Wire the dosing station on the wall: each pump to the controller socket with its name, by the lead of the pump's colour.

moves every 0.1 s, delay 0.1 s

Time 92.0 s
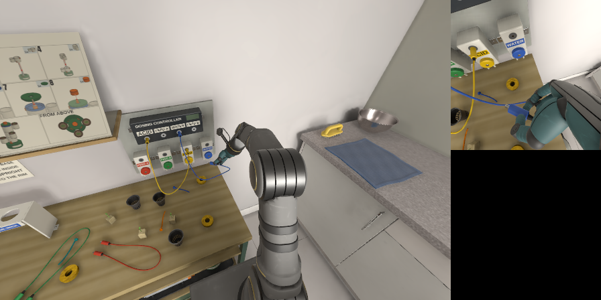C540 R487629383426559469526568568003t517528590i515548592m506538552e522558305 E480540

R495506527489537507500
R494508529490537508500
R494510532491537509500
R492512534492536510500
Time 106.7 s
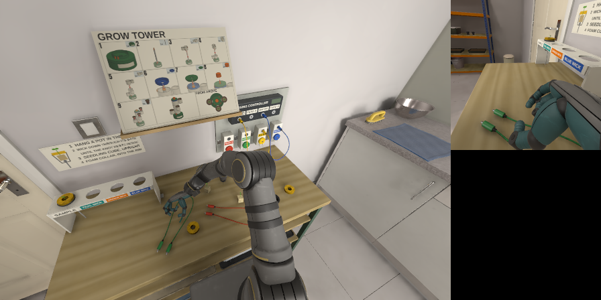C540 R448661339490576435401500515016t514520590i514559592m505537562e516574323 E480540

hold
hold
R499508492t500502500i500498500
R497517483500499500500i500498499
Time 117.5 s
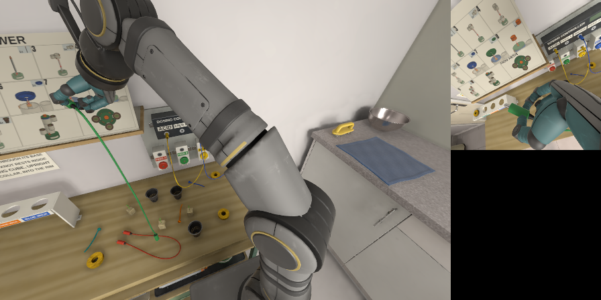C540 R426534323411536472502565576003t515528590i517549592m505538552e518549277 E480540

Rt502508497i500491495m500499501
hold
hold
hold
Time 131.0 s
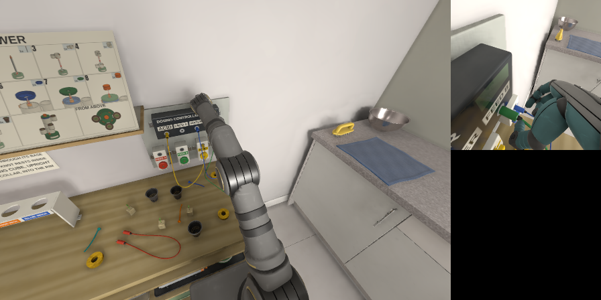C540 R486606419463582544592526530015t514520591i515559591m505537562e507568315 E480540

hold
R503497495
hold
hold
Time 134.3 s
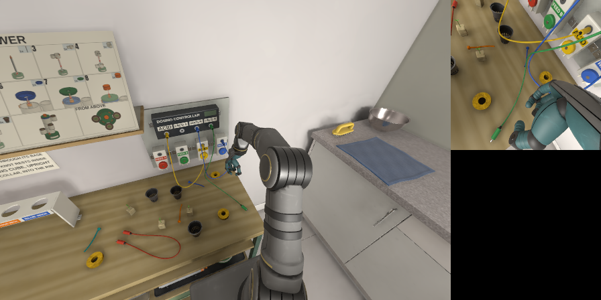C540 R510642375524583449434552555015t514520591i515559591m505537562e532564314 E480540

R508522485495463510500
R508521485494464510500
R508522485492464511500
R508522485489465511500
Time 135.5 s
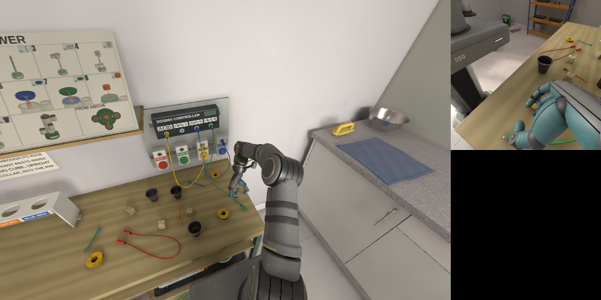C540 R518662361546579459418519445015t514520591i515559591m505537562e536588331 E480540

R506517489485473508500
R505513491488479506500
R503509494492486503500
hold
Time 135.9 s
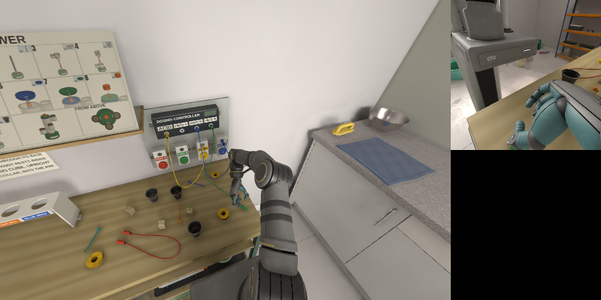C540 R520667358551576460436503423015t514520591i515559591m505537562e533595334 E480540

hold
hold
hold
R501512506498500502500
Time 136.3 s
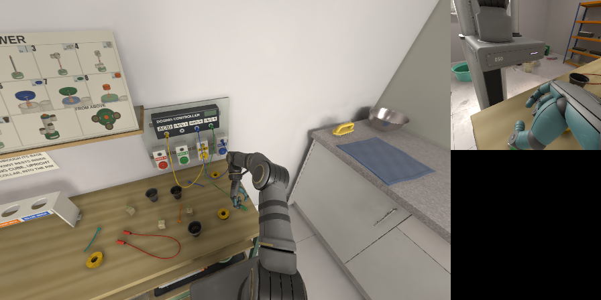C540 R520668357553575461440500420015t514520591i515559591m505537562e532596335 E480540

R501525512496500503500
R502536516495500504500
R502539516496500504500
R503537510
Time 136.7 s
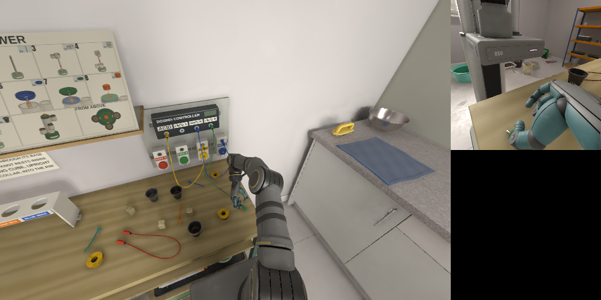C540 R520677361550575457440494420015t514520591i515559591m505537562e530608337 E480540

R503531504498500501500
R503521501
R501511500500500500500
hold
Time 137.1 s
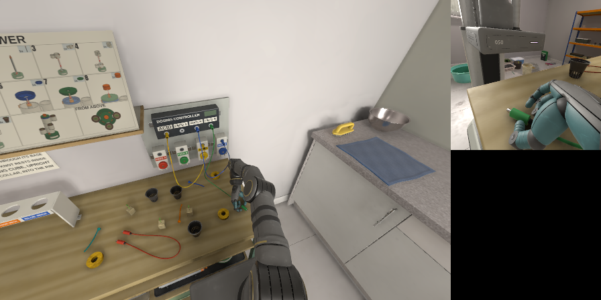C540 R521685362549575456440492420015t514520591i515559591m505537562e527618338 E480540

R500501500
hold
Rt499500500
hold
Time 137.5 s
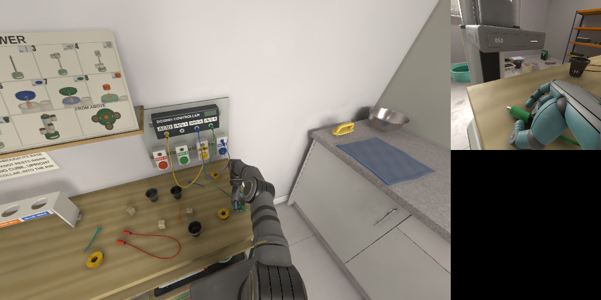C540 R521685362549575456440493420015t515520590i515559591m505537562e527618338 E480540

Rt499503500i500497500
Rt500505500i500495500
R500499500500501500500
Ri501495500
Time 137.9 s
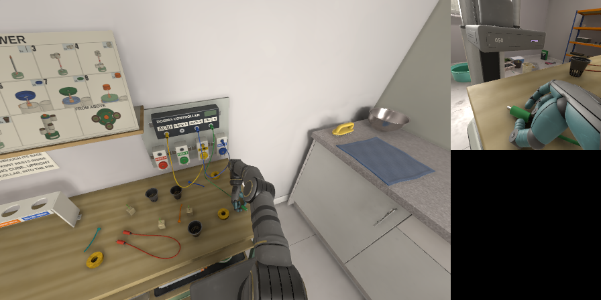C540 R521685362549575456440493420010t515523590i515555591m505537562e527618338 E480540

Ri500495500
Rt500502500i501495500
R500499500t500502500i501495500
Ri501495500
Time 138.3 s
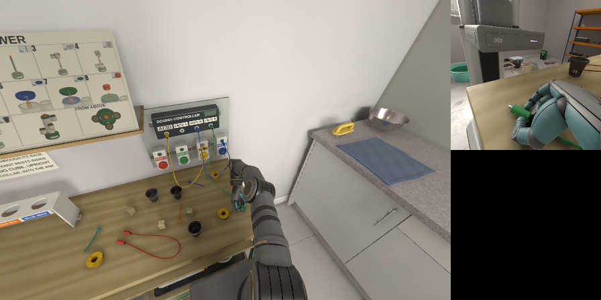C540 R521685362549575456439493421005t515525591i515550592m505537562e527618338 E480540

Rt500502498i500497498
Rt501506497i501494496m500500497
Rt501510495i502492494
hold
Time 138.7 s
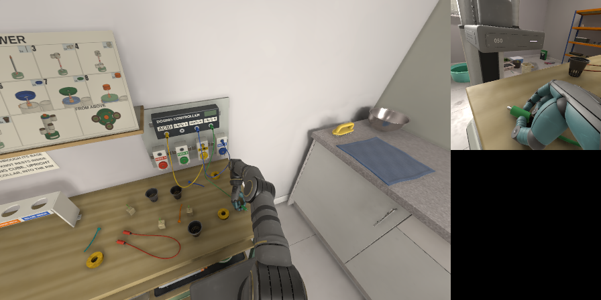C540 R521685362549575456439493421003t515527590i516548591m505537560e527618338 E480540

Rt501511496i501490495m500500497
hold
Rt501508497i500491496m500500497
Rt502508497i502491495m500500497
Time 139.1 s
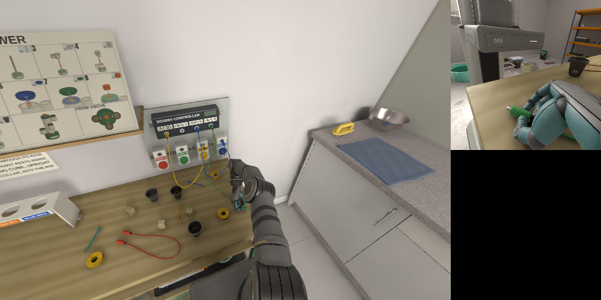C540 R521685362549575456439493421003t514527590i515548592m505537557e527618338 E480540

hold
R500497499t502510495i502489493m500500498
R499487499501502500500t502514493i503486491m500501498
R496476498504506498500i501485490
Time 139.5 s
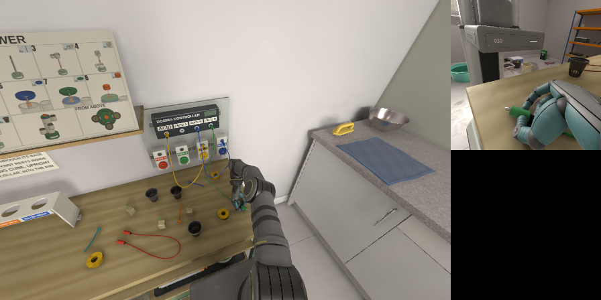C540 R521684362549575456439493421003t514527590i519548592m505537554e528616338 E480540

R492468495508512496500t503516492i500484489
R487466493512519493500
R484467491514525491500t502511495i502488493m500500499
R481470491515529489500t502509497i502491495
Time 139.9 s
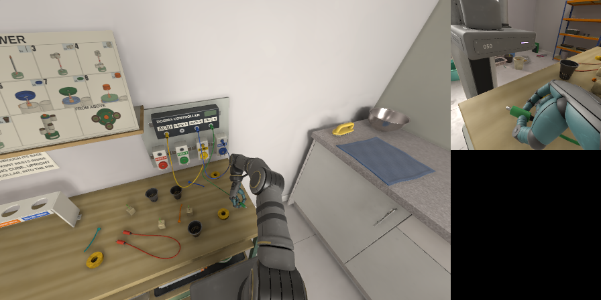C540 R517674361546577457427505432003t515527590i515548592m505538553e533600336 E480540

R478472492515532488500t502510496i502489494
R477474493514533487500t502512494i502487492
R476475494513534486500t502514493i502486490
R476475495511534486500t503516492i503484489
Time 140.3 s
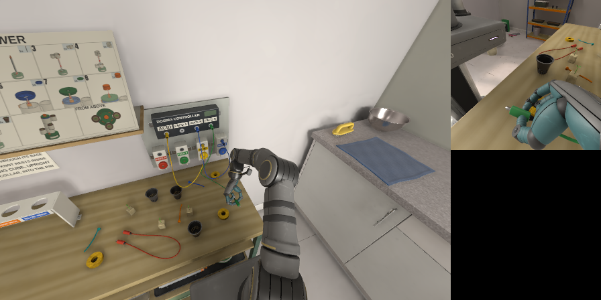C540 R510666358542578454411525463003t515527590i515548592m505538552e536584329 E480540

R475475496509534486500t503518491i504483488
R474474497507534486500t503518490i504483487
R474474498506535486500
R474473500504536486500
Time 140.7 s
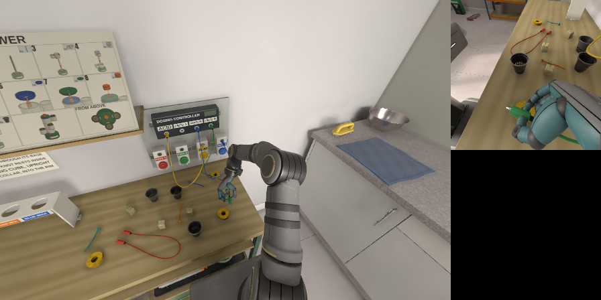C540 R502658357536577447409542499003t515527590i515548592m505538552e533572322 E480540

R474473501503536486500
R474473502501536487500
R474473503500536488500
R473472504499537489500
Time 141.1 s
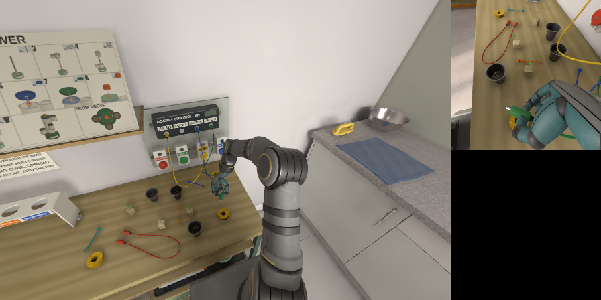C540 R494650357524574437423554533003t515527590i515548592m505538552e529565316 E480540

R474472505498537489500
R473472506497537490500
R474473508496537492500
R474473509496537493500
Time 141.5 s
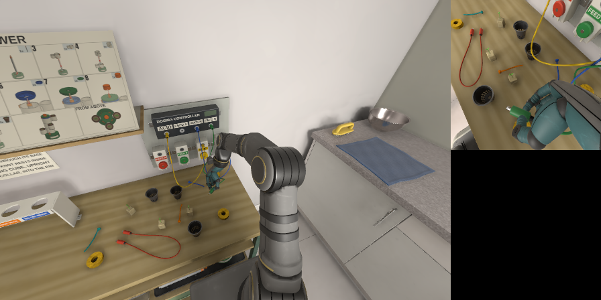C540 R485641359505570429448562558003t515527590i515548592m505538552e525561311 E480540

R475474510496538495500
R475475511496538496500
R476477512495538497500
R476478514495538498500
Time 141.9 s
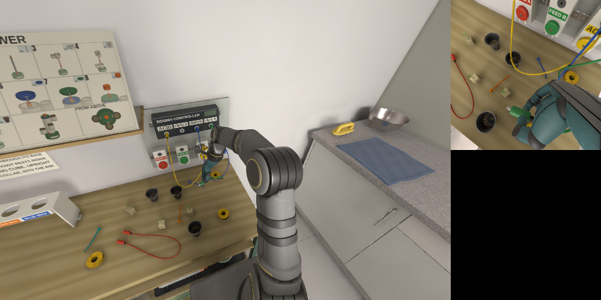C540 R476633362480568429478567570003t515527590i515548592m505538552e522559308 E480540

R477481515496538499500
R477482516497539500500
R479484517497539501500
R479487519498539502500
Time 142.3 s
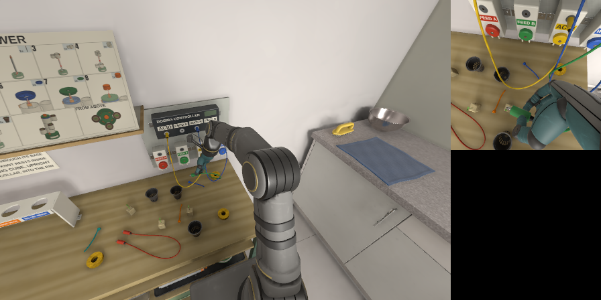C540 R468628367453565440508570571003t515527590i515548592m505538552e520558306 E480540

R480490520499538502500
R481493521500538503500
R481496522501538503500
R482500524501539503500
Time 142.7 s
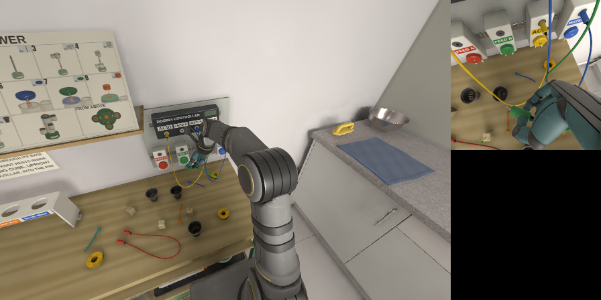C540 R461625374431563464533572561003t515527590i515548592m505538552e517557304 E480540

R483504526502539503500
R484508527503538504500
R485513530505538503500
R485518532505538503500
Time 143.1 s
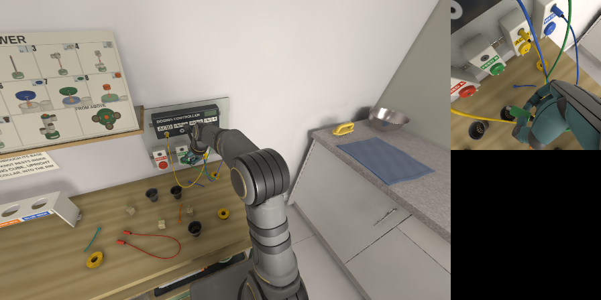C540 R455627383421561496553572545003t515527590i515548592m505538552e513558304 E480540

R485523535506536502500
R486527536506532502500
R488526533505524501500
R491522528503516501500
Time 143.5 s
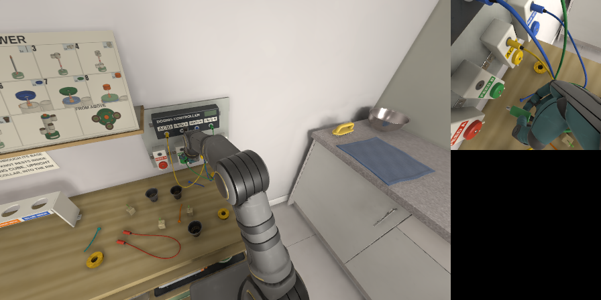C540 R451635395424559527565571528003t515527590i515548592m505538552e505563307 E480540

R494514518
Rt503516492i504484488
Rt503514494i503485490
R501500501501501500500t502509496i502489493
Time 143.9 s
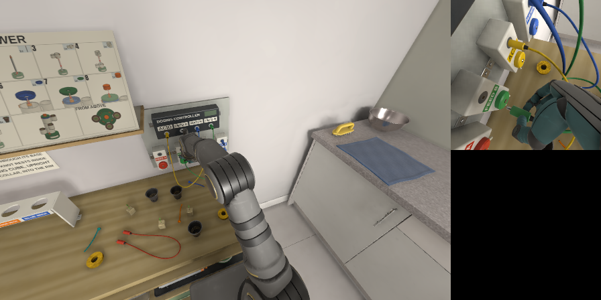C540 R449638400426558533566571524003t515527590i515548592m505538552e501567310 E480540

Rt502508497i502490494
hold
Ri499490493
hold
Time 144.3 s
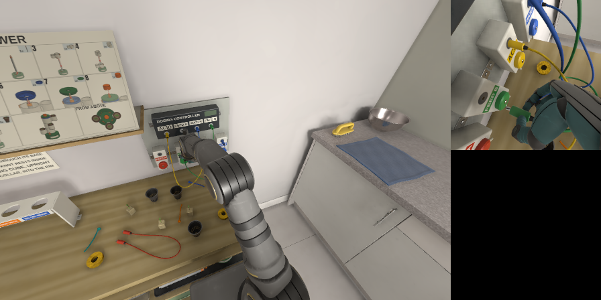C540 R449638400426558534567570525003t516527591i515548592m505538552e501567310 E480540

hold
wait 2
R500499502
R497499509502502501500
R493499517504505502500e494510508
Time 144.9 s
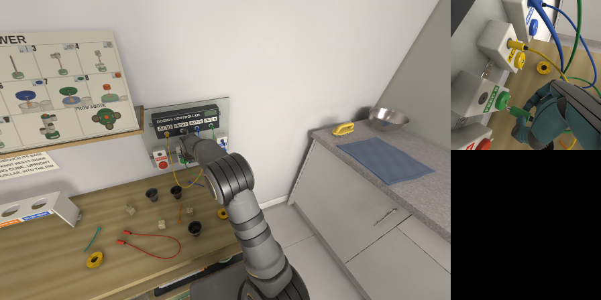C540 R449638400426558535567570525003t516527591i515548592m505538552e501567310 E480540

R490500523506507502500e491514510
R490500525507507502500e489515510
R492500520505505502500
R495499514
